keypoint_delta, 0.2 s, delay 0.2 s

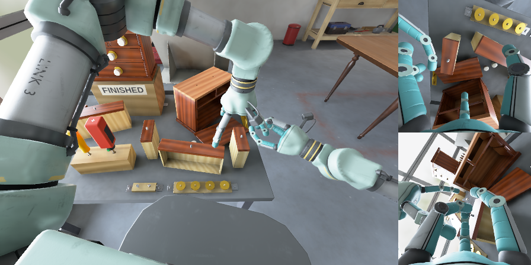R 188 370 380, -72 6 69, 4 100 -4, 20, tips 0 8 133, 27 5 150, -16 10 146. L 105 363 351, 0 100 0, -70 0 -71, 142, tips 0 82 147, 84 -52 138, -71 -41 147. Base. Head 13 47. Camera 1322, 0 73 68, 100 0 0

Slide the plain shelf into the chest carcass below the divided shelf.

R499500499502496502502505501t500501498i500500500m498500500 L500478499501501500499500501t500499500i488510508m500500500 B500500500
